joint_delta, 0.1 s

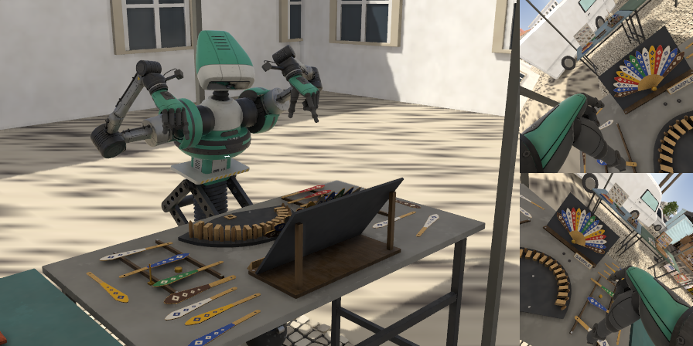R joints 5 84 55 109 90 -105 15, 379 -445 362, 0 0 -100, 100 0 0, 72, tips 15 -12 123, 15 105 124, 6 44 74, -10 40 66, -21 39 60. L joints 127 9 -81 72 -101 95 -119, 553 -49 380, 0 0 -100, -100 0 0, 72, tips 15 12 123, 15 -106 124, 6 -43 74, -10 -40 66, -21 -39 60. Torso joints 213. Base. Camera 1880 -1491 757, -70 66 -28, 69 73 -1

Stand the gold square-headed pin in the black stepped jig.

R500500500499500501499499t500500500i500500500m500500500r500500500l500500501 L500498500498500500499499t500500500i500500500m500500500r500500500l500500500 B533504440
